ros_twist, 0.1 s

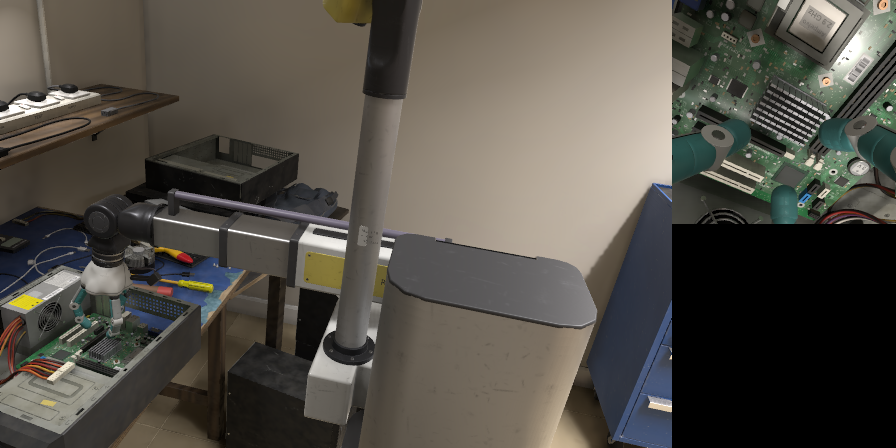R 39 689 89, -4 10 -99, -99 10 5, 48, tips 0 -31 146, 28 16 147, -28 16 147. Camera -785 93 784, 90 15 -41, 21 -97 10

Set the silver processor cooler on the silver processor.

twist: {linear: {x: 0.003, y: 0.006, z: 0.100}, angular: {x: 0.00, y: 0.00, z: 0.00}}
gripper: {position: 0.048}
thumb: {thumb_x: 0.000, thumb_y: -0.003, thumb_z: 0.010}
index: {index_x: 0.000, index_y: 0.000, index_z: 0.000}
middle: {middle_x: 0.000, middle_y: 0.000, middle_z: 0.000}
